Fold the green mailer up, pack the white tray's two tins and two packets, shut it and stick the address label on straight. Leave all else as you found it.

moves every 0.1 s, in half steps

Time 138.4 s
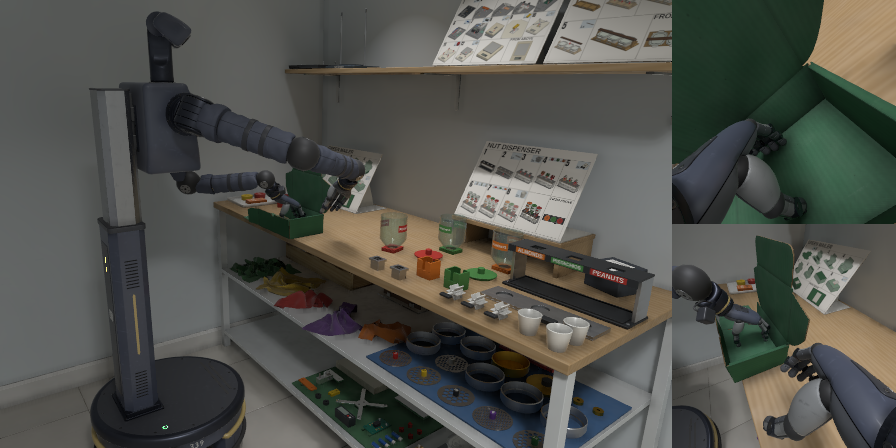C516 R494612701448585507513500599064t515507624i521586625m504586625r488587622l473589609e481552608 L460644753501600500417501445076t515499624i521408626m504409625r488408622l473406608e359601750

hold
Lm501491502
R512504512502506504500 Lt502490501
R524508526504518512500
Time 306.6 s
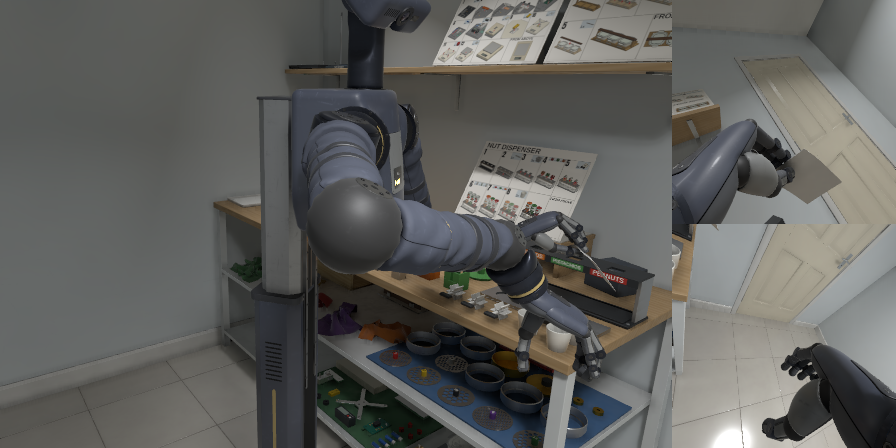C516 R589607425500600500600500496070t515505624i521589625m504589625r488590622l472592608e509538370 L634586508585550482451586510000t515460624i522449625m504450625r488454621l473451610e564598597

B489500485
B481500477
L493496500 B473500471
R493496500 B466501463
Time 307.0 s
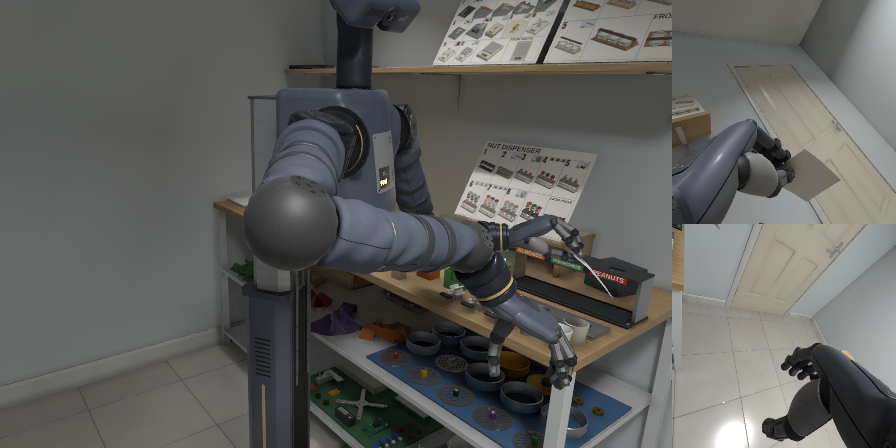C516 R574607420500600500599500487070t515505624i521589625m504589625r488590622l472592608e489538373 L626586499583550475452586515000t515460624i522449625m504450625r488454621l473451610e564598594

L497498501 B460501454
L498498499498502499500 B455501447
R497500501 B451502440
B447502433
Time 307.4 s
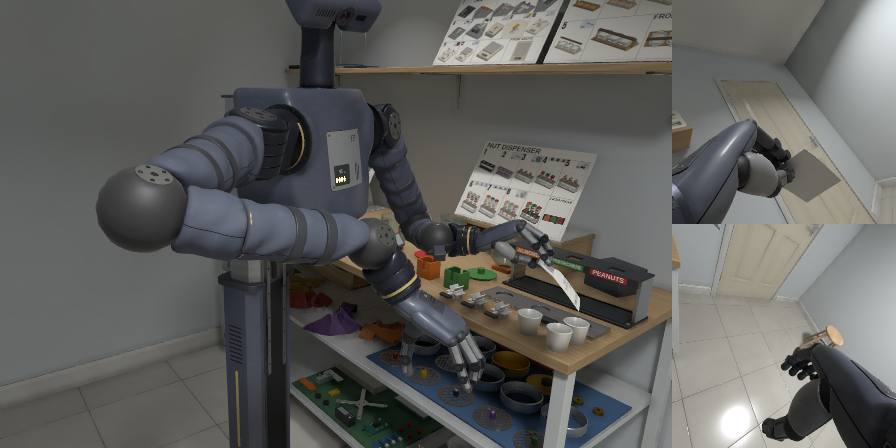C516 R538607417500600500595500470070t515505624i521589625m504589625r488590622l472592608e445538386 L604586485577550459456587523000t515460624i522449625m504450625r488454621l473451610e560598590

B444502429
B443502426
L499500502500500500500 B444503424
B445503425
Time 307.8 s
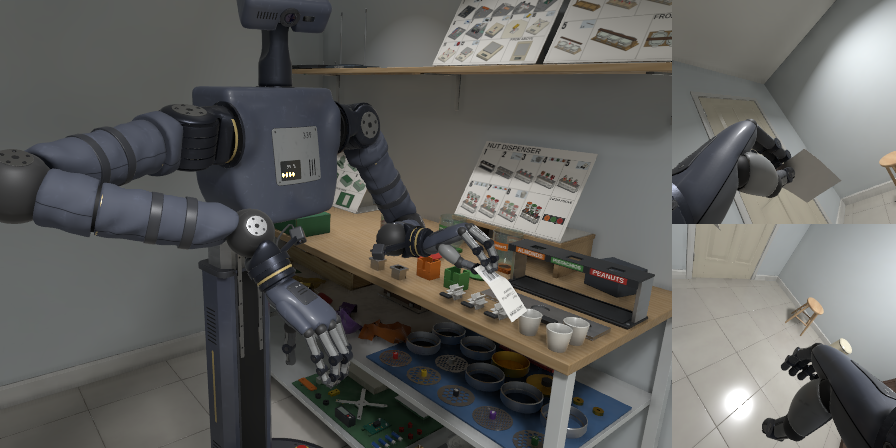C516 R492607423500600500586500449070t515505624i521589625m504589625r488590622l472592608e395538413 L572586473565550443462587533000t515460624i522449625m504450625r488454621l473451610e553598586

B447503428
B450502432
L503500502 B455502438
B460502444
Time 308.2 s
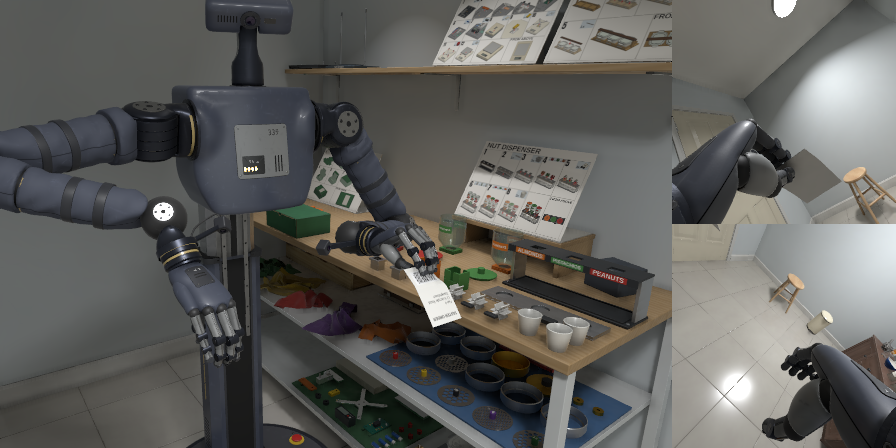C516 R453607437501600500573500432070t515505624i521589625m504589625r488590622l472592608e357538447 L542586470552550431470587540000t515460624i522449625m504450625r488454621l473451610e547598583

B466501452
B473501463
R504500498 B480501473
L505502499 B488500483
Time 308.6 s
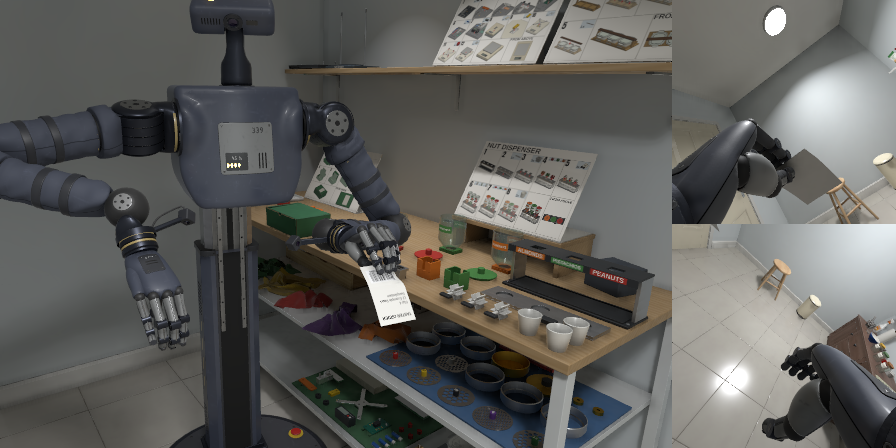C516 R433607448500600500565500424070t515505624i521589625m504589625r488590622l472592608e338538470 L524586470544550425475587543000t515460624i522449625m504450625r488454621l473451610e544598582

R507500497 B495500494
R507502497 L505502499 B495500502
B487500510
B476500519
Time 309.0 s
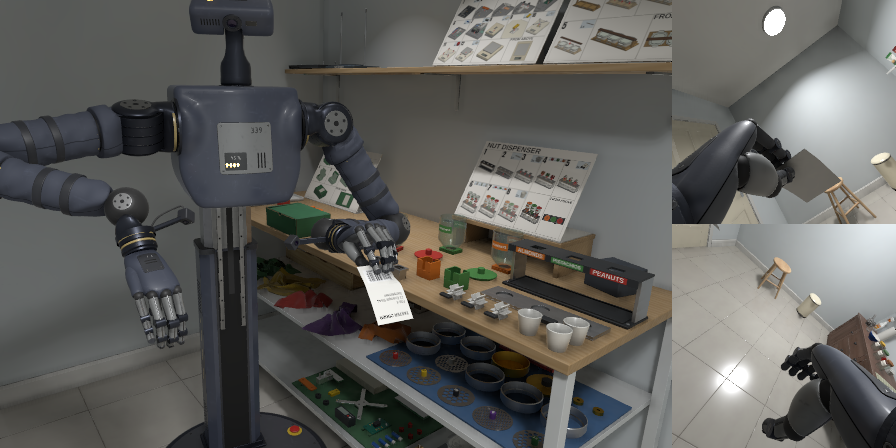C516 R433608450500600500565500424070t515505624i521589625m504589625r488590622l472592608e337538472 L525587473544550425474586543000t515460624i522449625m504450625r488454621l473451610e542598587

B467499529
B458499538
R502498504 L500498504500498500500 B451498544
B445497550
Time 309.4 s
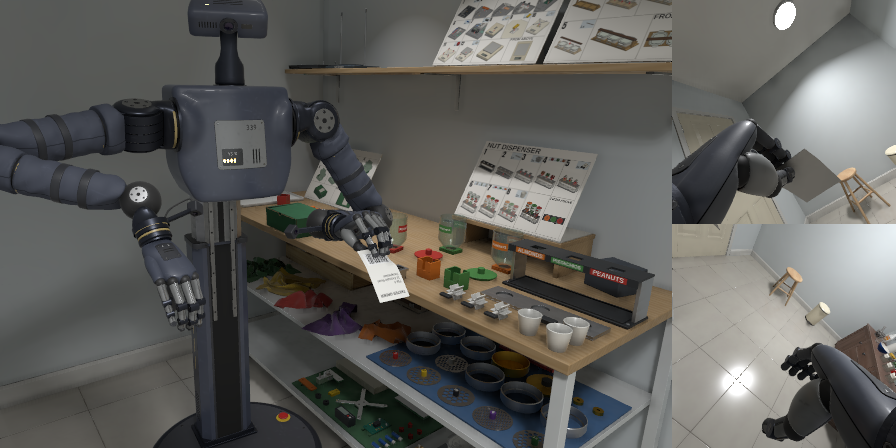C516 R436607467500600500573500431070t515505624i521589625m504589625r488590622l472592608e340538478 L525586499552550430470587540000t515460624i522449625m504450625r488454621l473451610e531598613

L499500502 B440497554
B436496555
B434496558
L499498502 B432496558
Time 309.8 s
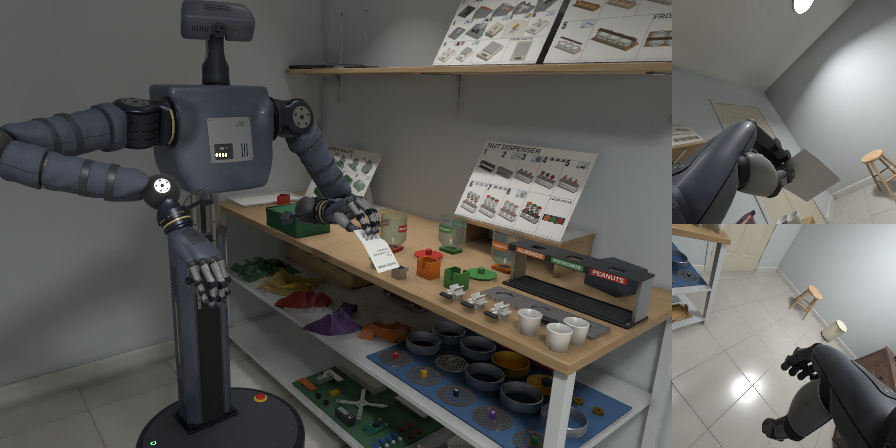C516 R440607492500600500583500445070t515505624i521589625m504589625r488590622l472592608e343538487 L522586539563550441464587534000t515460624i522449625m504450625r488454621l473451610e509598652

B433496557
B435496556
B438496552
B442497547
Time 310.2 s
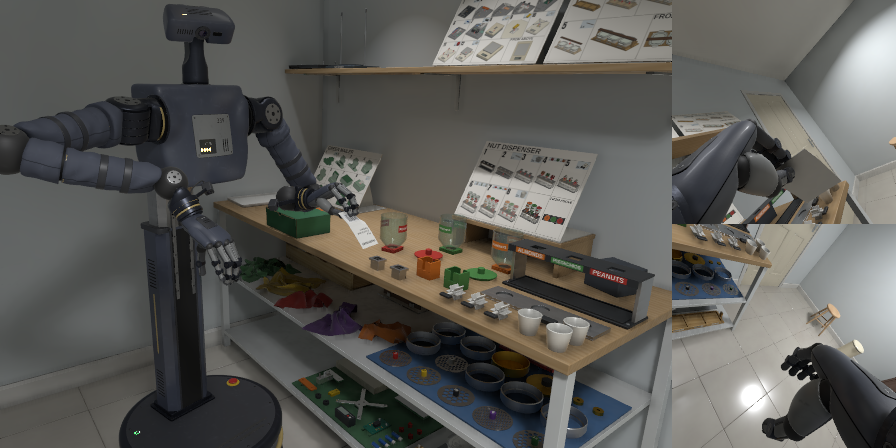C516 R439607519500600500592500460070t515505624i521589625m504589625r488590622l472592608e345538496 L512586579572550452458587527000t515460624i522449625m504450625r488454621l473451610e479598688

B448497542
B455498537
B463498530
R502502497 L502502497 B472499523
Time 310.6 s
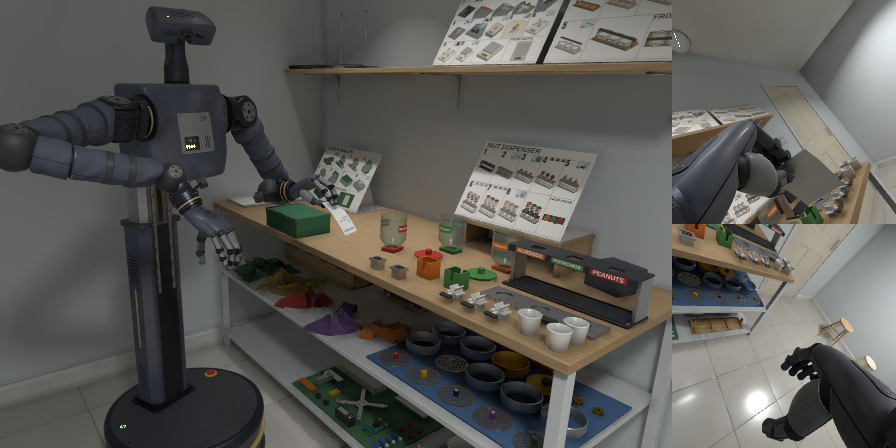C516 R435607537500600500596500471070t515505624i521589625m504589625r488590622l472592608e345538503 L500586606578550461455587522000t515460624i522449625m504450625r488454621l473451610e454598710

B481499515
R500502496 L503502495 B490499507
L503502495 B497499504
B501499508
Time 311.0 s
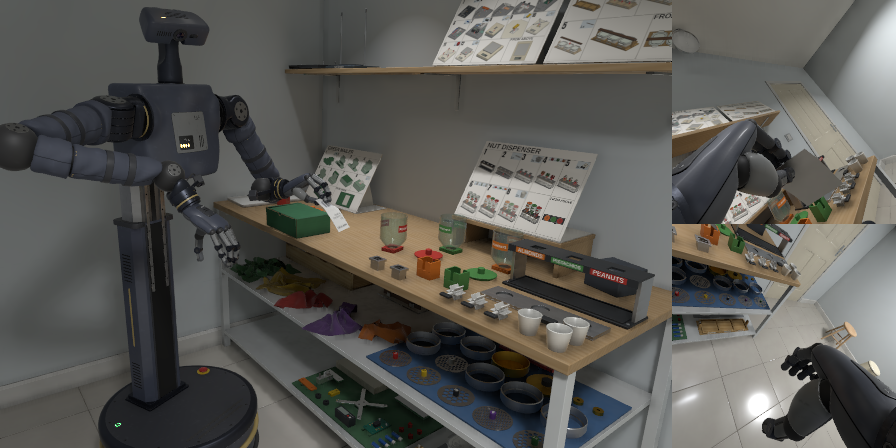C516 R433607541500600500597500474070t515505624i521589625m504589625r488590622l472592608e343538505 L496586612579550464455587521000t515460624i522449625m504450625r488454621l473451610e447598715

B501499517
B500499525
R501498503 B500499532
R501498503 B500499538
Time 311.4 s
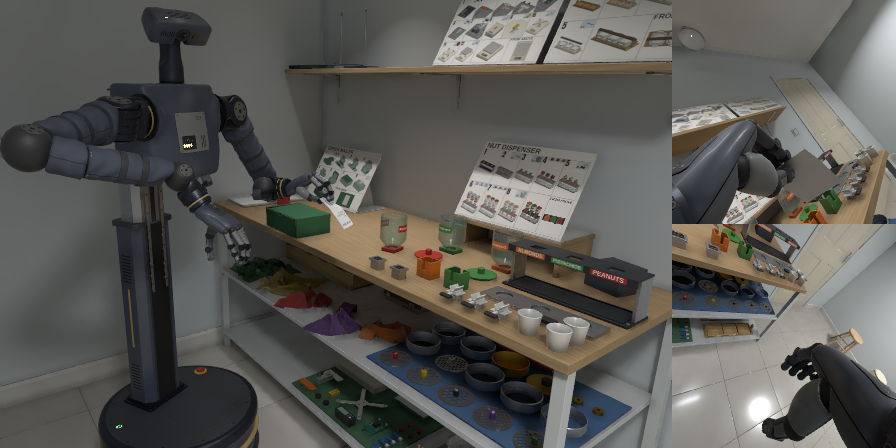C516 R440607546500600500598500481070t515505624i521589625m504589625r488590622l472592608e353538504 L498586620581550469453587518000t515460624i522449625m504450625r488454621l473451610e443598719

B500499545
L502500501 B500499551
R502500501 L501500503 B501499556
B501499561
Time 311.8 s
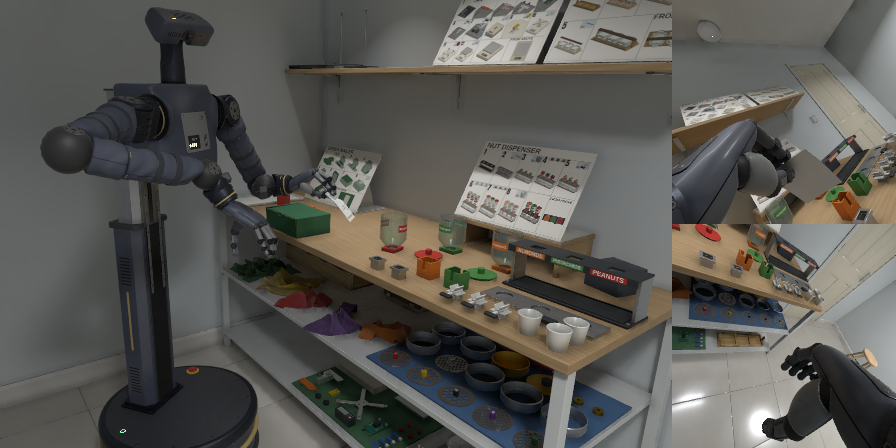C516 R455607557500600500600500496070t515505624i521589625m504589625r488590622l472592608e375538502 L501586640585550482451587510000t515460624i522449625m504450625r488454621l473451610e430598730

B500499567
B500499571
L499500502 B500499574
L499500502 B501499577
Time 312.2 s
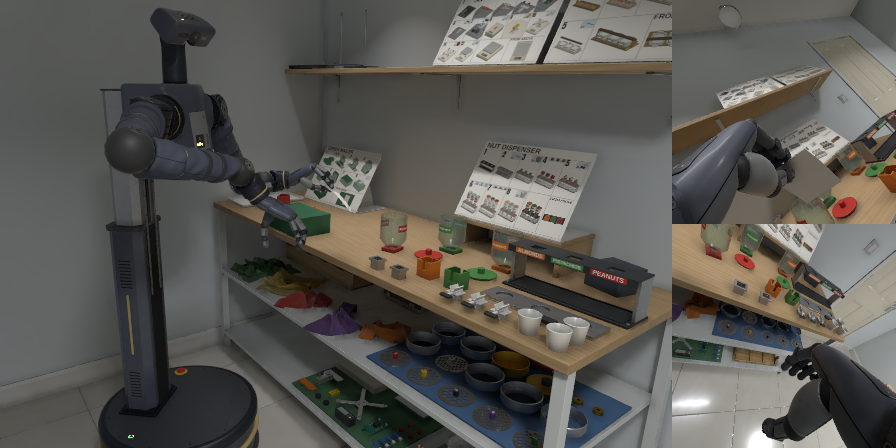C516 R471607577500600500598500518070t515505624i521589625m504589625r488590622l472592608e405538506 L498586668587550501450587500000t515460624i522449625m504450625r488454621l473451610e410598740

B501499579
R501500503 B501499581
B500499582
B500499582
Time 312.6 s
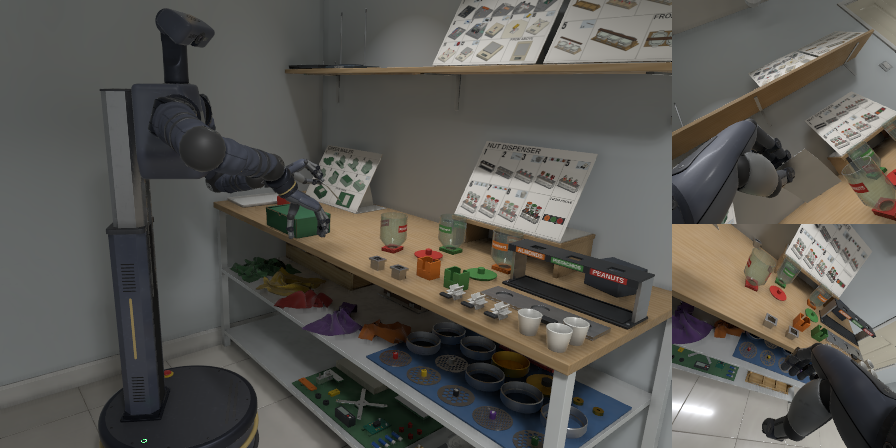C516 R485607604500600500591500541070t515505624i521589625m504589625r488590622l472592608e438538519 L488586699584550522452587487000t515460624i522449625m504450625r488454621l473451610e384598747

B501499581
B501499580
B501499578
B501499575
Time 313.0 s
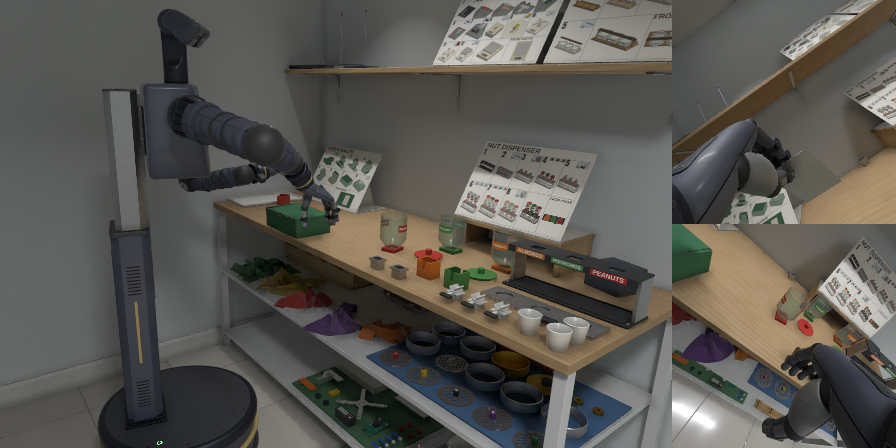C516 R490607633500600500578500563070t515505624i521589625m504589625r488590622l472592608e466538539 L471586726576550542456587476000t515460624i522449625m504450625r488454621l473451610e359598747

B501499572
B501499568
B501499563
R501500498 B501499558
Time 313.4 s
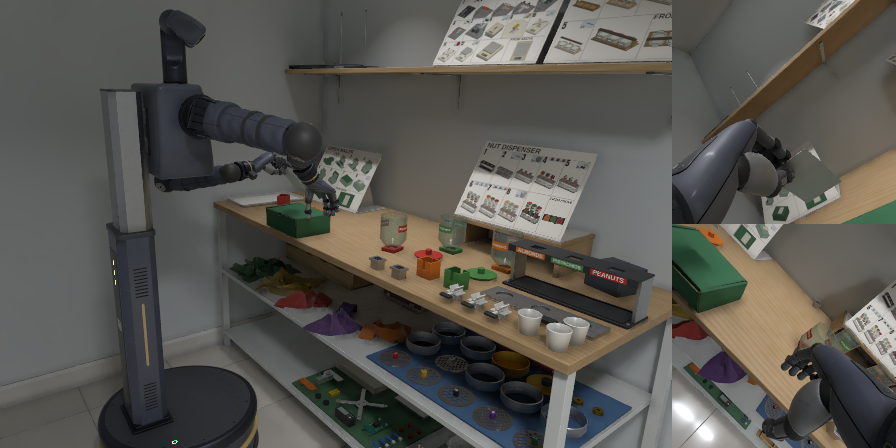C516 R490607659500600500563500578070t515505624i521589625m504589625r488590622l472592608e486538562 L451586745565550557462587467000t515460624i522449625m504450625r488454621l473451610e337598742

Lt500489496i498509496 B501498553
B501498546
R499498497 L501500498 B501498540
B501498533
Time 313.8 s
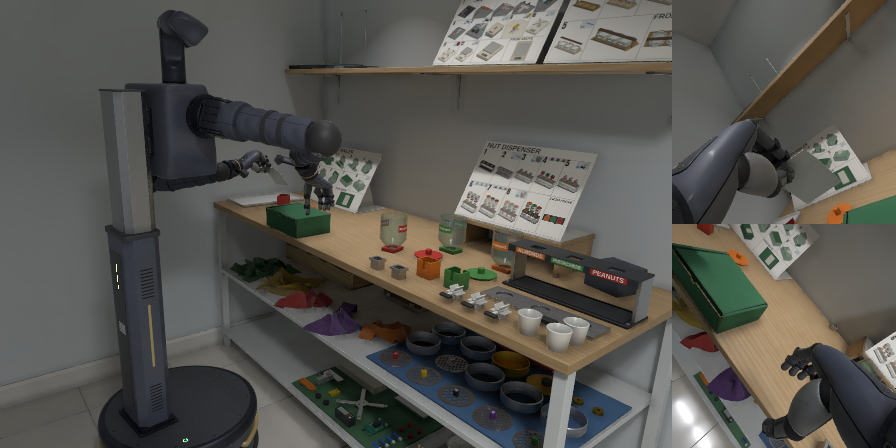C516 R486607676500600500551500586070t515505624i521589625m504589625r488590622l472592608e497538579 L435586755556550566468587462000t514460624i520449625m504450625r488454621l473451610e323598736

B501498526
B501498518
R501500498 L503498499 B501498511
hold
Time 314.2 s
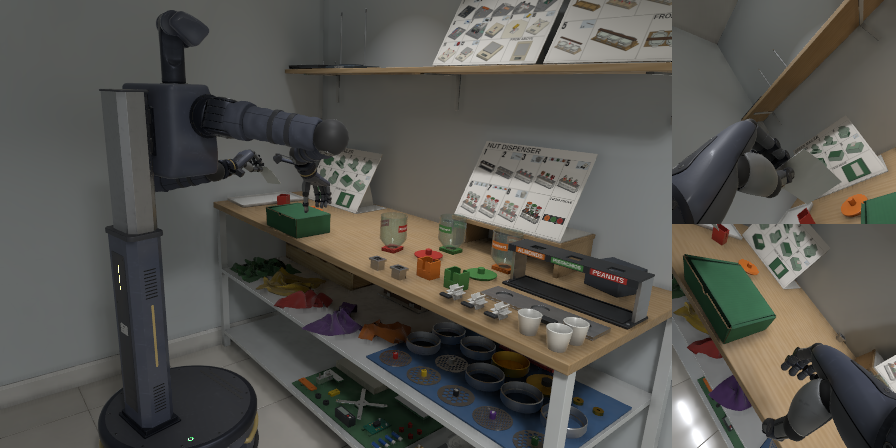C516 R484607683500600500546500589070t515505624i521589625m504589625r488590622l472592608e500538587 L429586759552550569470587460000t514460624i520449625m504450625r488454621l473451610e318598733

L501500498
hold
hold
hold
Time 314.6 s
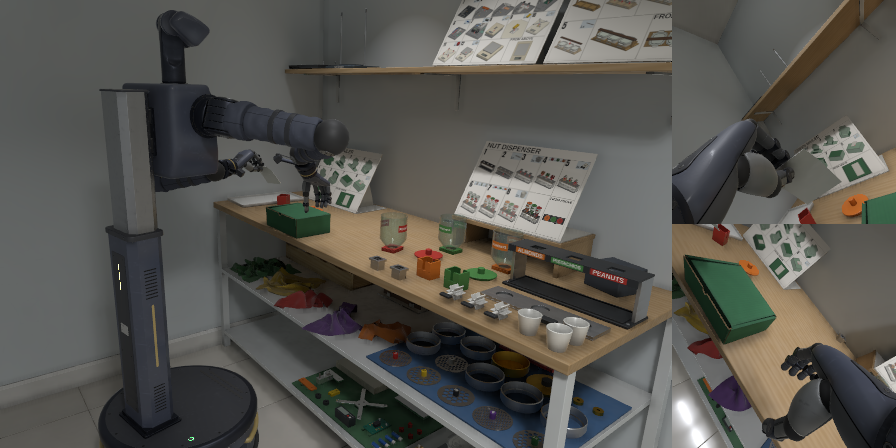C516 R484607683500600500546500589070t515505624i521589625m504589625r488590622l472592608e500538587 L429586759552550569470587460000t514460624i520449625m504450625r488454621l473451610e318598733

R503502523497486501500 L532514489507508497500 B500500500
R507504546495472501500 L566526479510518495500
R510506557495468501500 L579532477513520494500
R510506557496468502500 L578532479513520494500i500508497e548508505
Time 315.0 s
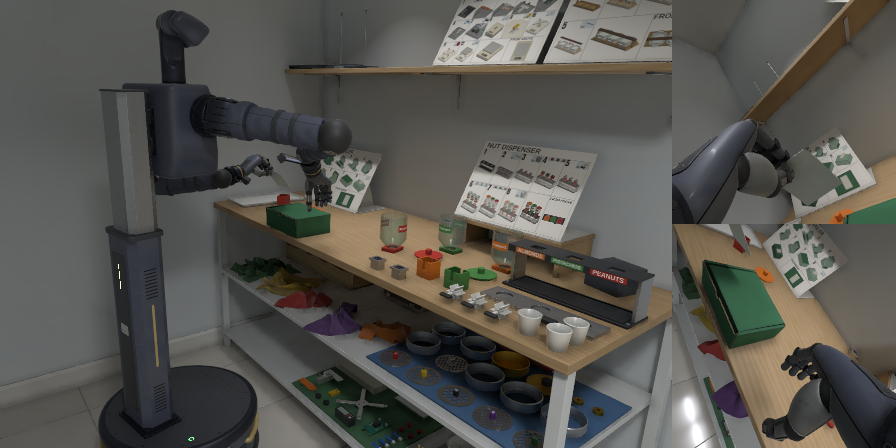C516 R486608691499600497530503595070t515505624i521589625m504589625r488590622l472592608e503538594 L441590755560543567469590469000t514460624i520449625m504450625r488454621l473451610e325601732

R508506554496468502500 L577530476511522493500e549504511
R506504552496468502500 L574530477511522493500e551504508
R506504552495468501500 L570538477514520492500e552502506
R509504555495468501500 L562548481514518492500
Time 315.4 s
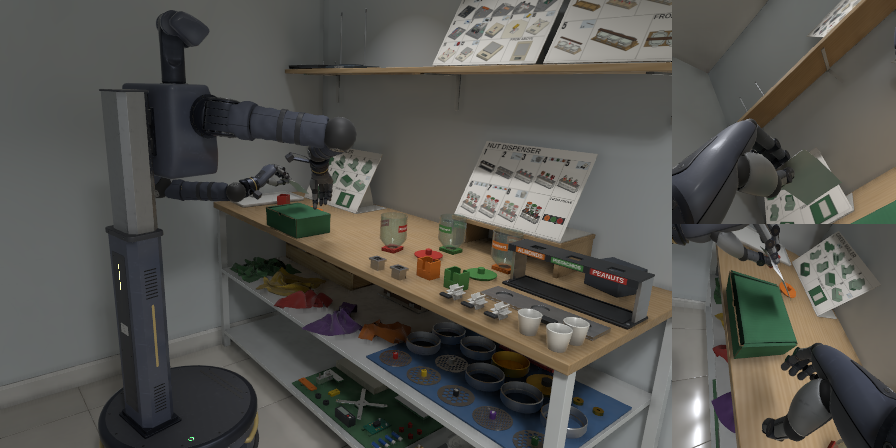C516 R487609702499600493506507600070t515505624i521589625m504589625r488590622l472592608e506538607 L458597750572533561471594483000t514460624i520449625m504450625r488454621l473451610e336602733

R508504556496468502500 L539554489510512492500
R508506554496468502500 L516554493507506492500
R508504554497468501500 L502546497506502494500
R508502554496468500500 L498532499502500497500
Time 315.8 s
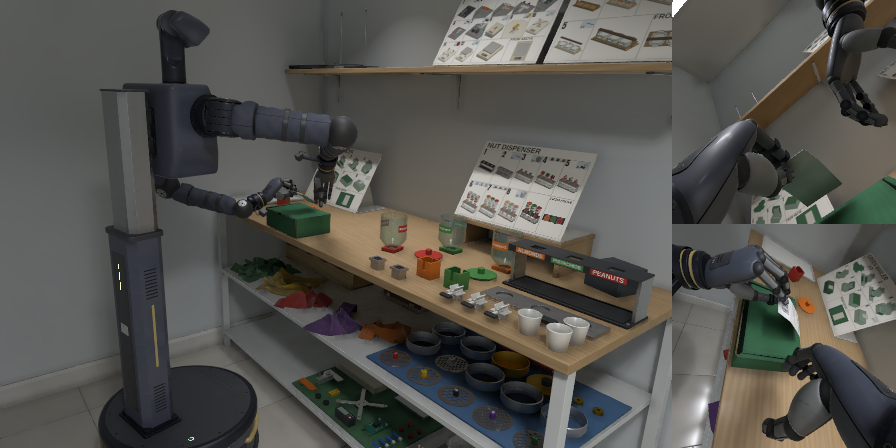C516 R489610715499599489481511598070t515505624i521589625m504589625r488590622l472592608e507538621 L463608748577525558476597491000t514460624i520449625m504450625r488454621l473451610e343602733

R508504554495468501500e494506569 L500516500
R506506552496468502500e490510567 L500506500500500500500
R505504543497474501500e489510557
R503502530497482501500
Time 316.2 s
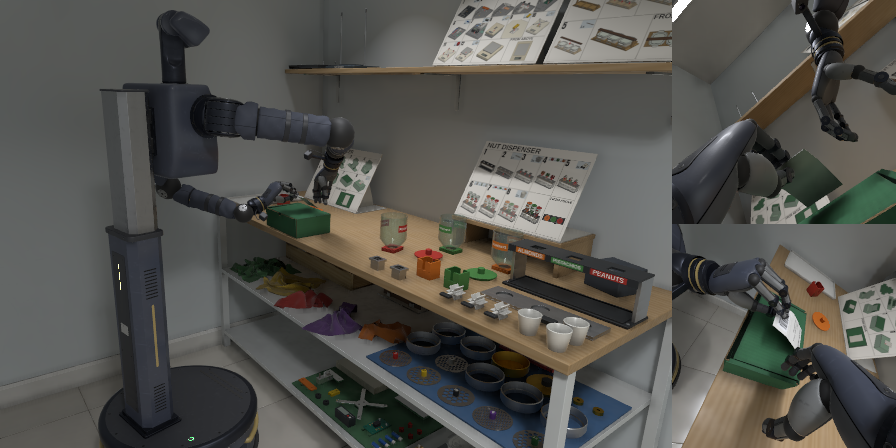C516 R490611725501599486461513591070t515505624i521589625m504589625r488590622l472592608e505540635 L463611748577524558476597491000t514460624i520449625m504450625r488454621l473451610e344602732

R501500514500490500500
hold
hold
hold
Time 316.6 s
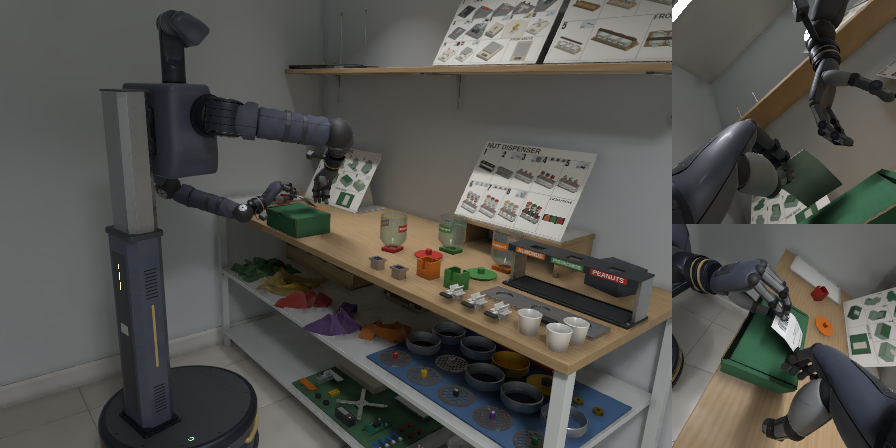C516 R491611727501599485455514588070t515505624i521589625m504589625r488590622l472592608e504541638 L463611748577524558476597491000t514460624i520449625m504450625r488454621l473451610e344602732

hold
L501512494
L502526489498500503500
L497530489491500511500
